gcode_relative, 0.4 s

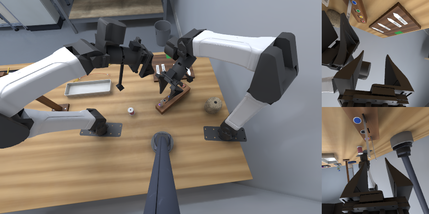R 195 -9 118, -56 54 -63, -70 -72 1, 50. L 283 70 195, 47 -70 -54, 83 56 -1, 60. Camera -99 2 623, 42 2 -91, 4 -100 0

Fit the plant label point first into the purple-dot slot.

T1 G91 G1 X23.2 Y-20.8 Z40.3 A0.6 B-0.2 C0.1 S60.2
